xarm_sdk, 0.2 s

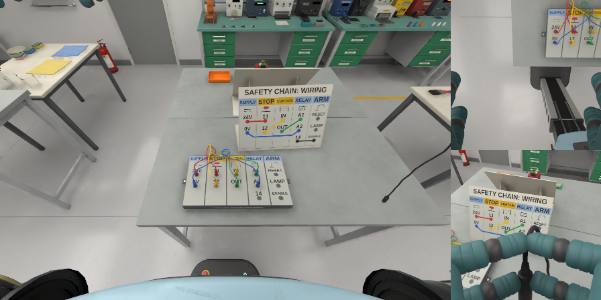R 373 -494 1363, 86 29 -42, 32 -95 0, 0, tips 19 -5 109, 19 7 109, -19 11 108, -19 -12 107. L 468 268 1469, 0 0 -100, 0 -100 0, 112, tips 19 66 131, 19 -66 131, -19 -66 131, -19 66 131. Base. Head 0 53. Camera 127 -4 1526, 61 0 -80, 0 -100 0
right.set_servo_cartesian([372.9, -493.6, 1363.5, -179.4, -64.9, 17.8])
right.set_gripper_position(0)
right.move_thumb(18.6, -4.9, 109.2)
right.move_index(18.6, 7.3, 109.3)
right.move_middle(-18.6, 10.5, 108.1)
right.move_ring(-18.6, -11.7, 107.3)
left.set_servo_cartesian([468.0, 267.6, 1469.2, -179.9, 0.1, 0.0])
left.set_gripper_position(850)
left.move_thumb(18.6, 66.1, 131.0)
left.move_index(18.6, -66.1, 131.0)
left.move_middle(-18.6, -66.1, 131.0)
left.move_ring(-18.6, 66.1, 131.0)
base.move(0.0, 0.0, 0.0)
head.move(0.0, 52.7)

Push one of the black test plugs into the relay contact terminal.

right.set_servo_cartesian([373.2, -491.1, 1364.4, -179.7, -64.9, 18.1])
right.set_gripper_position(4)
right.move_thumb(18.6, 1.7, 104.3)
right.move_index(18.6, -3.5, 101.2)
right.move_middle(-18.6, 1.9, 102.1)
right.move_ring(-18.6, -3.7, 102.2)
left.set_servo_cartesian([468.4, 270.4, 1468.4, -180.0, 0.1, 0.0])
base.move(0.0, 0.2, 0.0)
